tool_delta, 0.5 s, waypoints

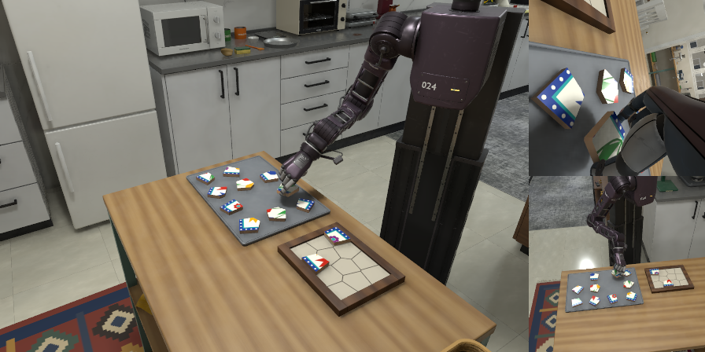R 59 629 1014, -38 89 26, -56 0 -83, 36, tips 13 4 105, 12 69 105, 5 36 55, -8 34 50, -18 33 45. Base. Camera 683, -1 50 87, 100 2 0

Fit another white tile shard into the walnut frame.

R545543471467499436485t499510500i501491499m500501498r499501497l500501498 B500500500
